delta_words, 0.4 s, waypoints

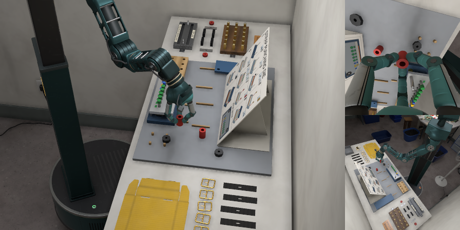R 7 1225 1312, 1 100 -2, -89 2 46, 19, tips 0 -17 152, 15 9 152, -16 9 152. Base. Camera 1358, -1 68 73, 100 2 0

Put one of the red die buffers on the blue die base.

R left 37 up 32 away 114 tipaway 1 ccw 8 tipleft 1 close 15t500507497i491495496m509494495 B500500500
